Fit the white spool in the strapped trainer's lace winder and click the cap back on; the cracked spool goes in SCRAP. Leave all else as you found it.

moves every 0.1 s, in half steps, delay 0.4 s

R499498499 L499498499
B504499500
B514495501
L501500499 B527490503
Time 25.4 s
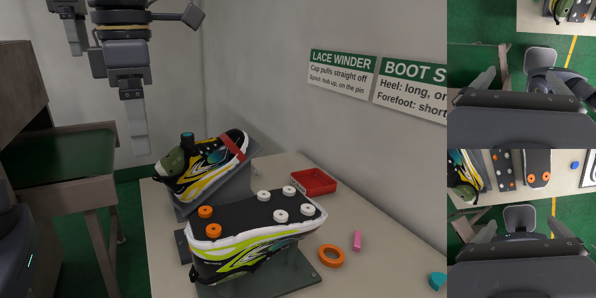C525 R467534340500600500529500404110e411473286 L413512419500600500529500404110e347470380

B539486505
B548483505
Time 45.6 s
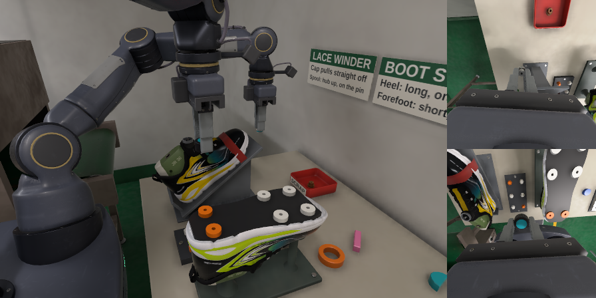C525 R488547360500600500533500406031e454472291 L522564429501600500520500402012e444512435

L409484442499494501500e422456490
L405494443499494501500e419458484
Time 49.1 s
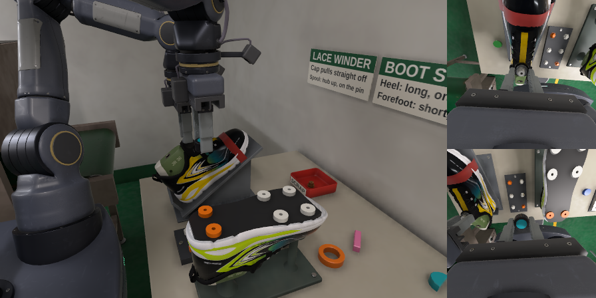C525 R488547360500600500533500406031e454472291 L475557397500600500533500406028e400479412

R471500583 L482462598505500486500
R466500594 L481466608505500486500
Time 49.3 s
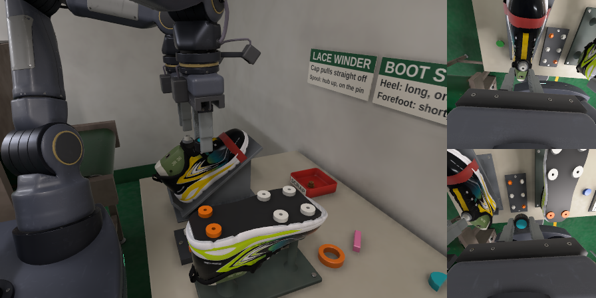C525 R488547361500600500533500405031e454472291 L474551399501600500533499405028e398478409

R465500593 L479468604507500487500
R469502586 L481474587505500489500
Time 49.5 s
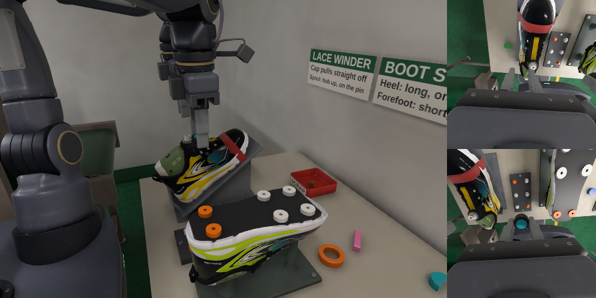C525 R485547366500600500533500406031e454473295 L473545407505600501533499406028e395473394

R471506577 L486480567505500491500
R479518554 L493488537
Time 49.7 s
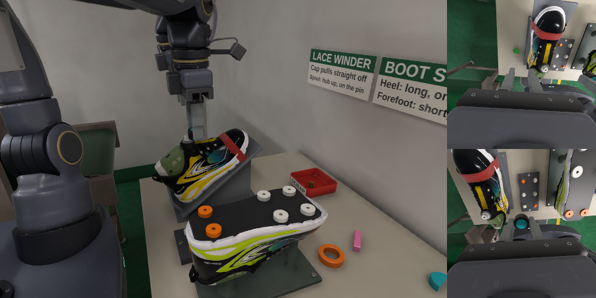C525 R482548376500600500533500405031e453475303 L471542419510599503533499406028e394471387

R488534527 L496494510501500499500
R495538509
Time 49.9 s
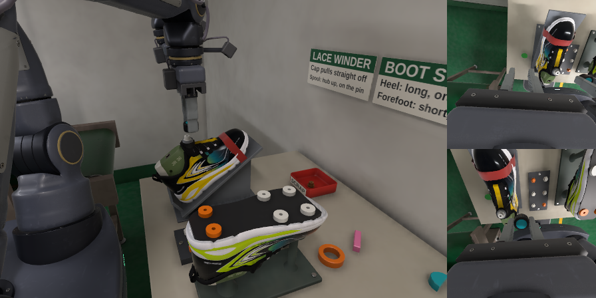C525 R479548386500600500533500406031e453478311 L469538430515599505533499406028e394471386

R497534500
R499526499
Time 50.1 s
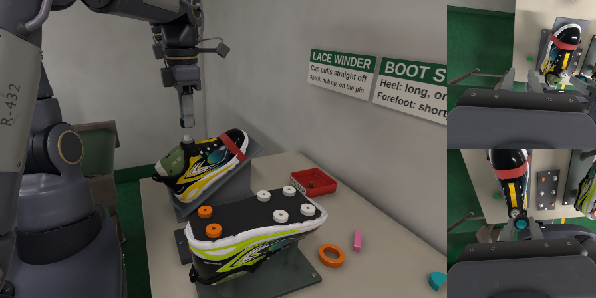C525 R476549395500600499533500406031e452482319 L468537437518598506533500406028e394471387

R499516499
R500510497
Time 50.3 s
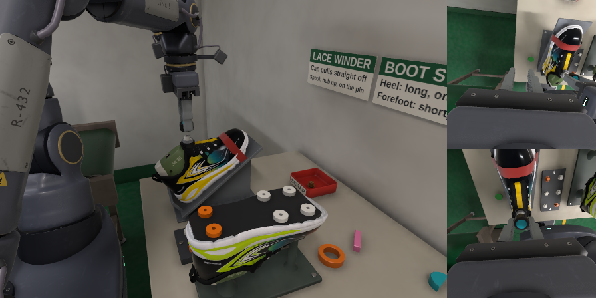C525 R475554397500600500533500406031e452484323 L468536437518598506533500406028e394472387

R500508497
hold
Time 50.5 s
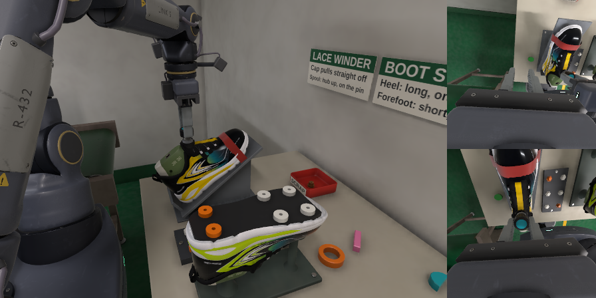C525 R475557397500600500533500406031e452484323 L468536437518598506533500406028e394472387

R500508497
hold
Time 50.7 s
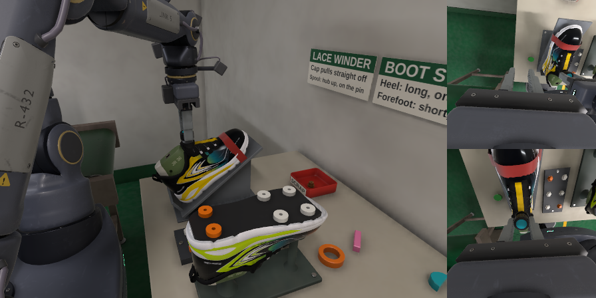C525 R475558397500600500533500406031e452485323 L468536437518598506533500406028e394472387

hold
R501504496
R501502496
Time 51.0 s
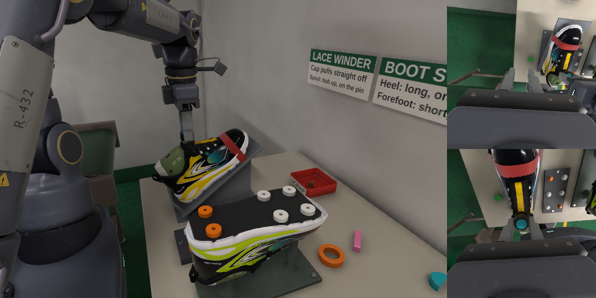C525 R475558397500600500533500406031e452485324 L467536437518598506533500406028e394471387

hold
R503504494
hold
R501506496
hold
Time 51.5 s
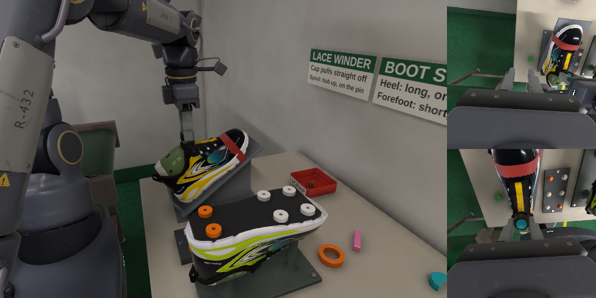C525 R475558397500600500533500406031e452485323 L467536437518598506533500406028e394472387

hold
hold
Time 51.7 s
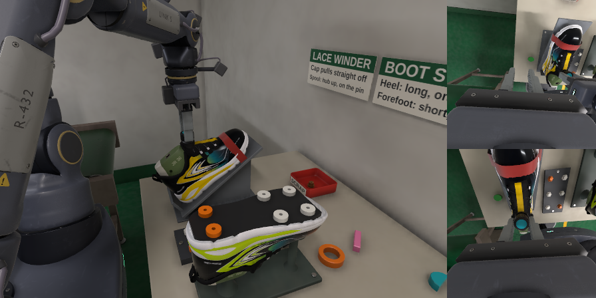C525 R475559397500600500533500406031e453485323 L468536437518598506533500406028e394472387

R498498496500500500511
hold
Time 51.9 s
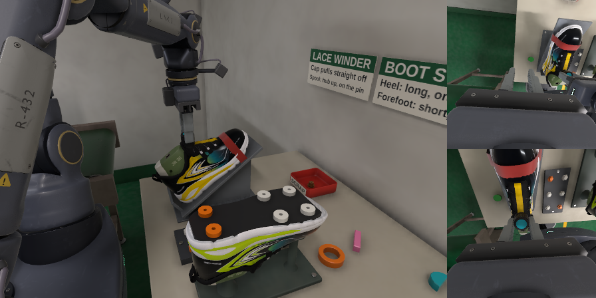C525 R475559397500600500533500406031e453485323 L468536437518598506533500406028e394472387

hold
hold
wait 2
